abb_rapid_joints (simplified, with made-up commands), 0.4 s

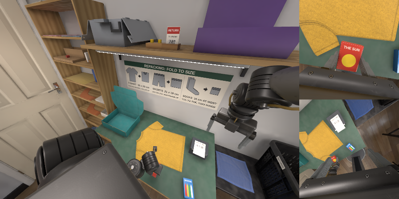R joints 134 -15 -138 85 -30 46 -163, 526 31 420, 0 0 -100, 0 -100 0, 110. L joints -16 16 -18 127 -1 -95 42, 327 245 61, 24 8 -97, 30 -95 0, 59. Torso joints 882. Base. Head 46 34. Camera 112 64 796, 58 59 -56, 72 -70 0
T_ROB_R: MoveAbsJ [133.6,-14.6,-138.4,85.2,-30.4,46.0,-163.5], v10, fine, tool0;
T_ROB_R: g_MoveTo 110.0;
T_ROB_L: MoveAbsJ [-15.8,15.7,-18.1,126.6,-1.3,-95.5,41.8], v10, fine, tool0;
T_ROB_L: g_MoveTo 59.5;
Set_torso [881.9];
Set_base [0.0,0.0,0.0];
Set_head [45.7,34.4];

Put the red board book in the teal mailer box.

T_ROB_R: MoveAbsJ [133.6,-14.7,-138.4,85.2,-30.4,46.1,-163.4], v10, fine, tool0;
T_ROB_L: MoveAbsJ [-14.7,19.5,-18.8,132.4,-2.8,-97.2,45.6], v100, fine, tool0;
T_ROB_L: g_MoveTo 56.7;
